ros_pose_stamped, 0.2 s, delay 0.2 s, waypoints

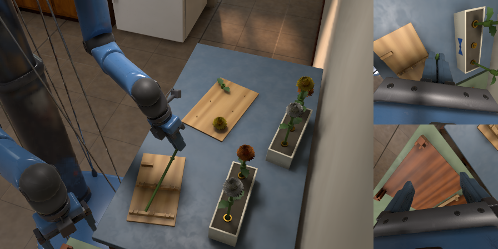R 441 -216 210, 7 0 -100, 20 98 1, 94. L 426 182 174, 31 21 -93, 95 -3 31, 7. Base. Camera 905 -324 1048, -44 50 -75, 75 66 0
right_pose: {position: {x: 0.4409, y: -0.2160, z: 0.2096}, orientation: {x: 0.100, y: 0.994, z: 0.004, w: 0.035}}
right_gripper: {position: 0.0940}
left_pose: {position: {x: 0.4262, y: 0.1817, z: 0.1743}, orientation: {x: 0.694, y: 0.695, z: 0.187, w: 0.038}}
left_gripper: {position: 0.0070}
base: {forward: 0.0000, left: 0.0000, turn_left: 0.000}

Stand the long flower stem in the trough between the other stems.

right_pose: {position: {x: 0.4413, y: -0.2158, z: 0.2101}, orientation: {x: 0.099, y: 0.994, z: 0.004, w: 0.035}}
left_pose: {position: {x: 0.4998, y: 0.1916, z: 0.2458}, orientation: {x: 0.765, y: 0.541, z: 0.347, w: -0.040}}
left_gripper: {position: 0.0000}
base: {forward: 0.0003, left: -0.0002, turn_left: -0.001}
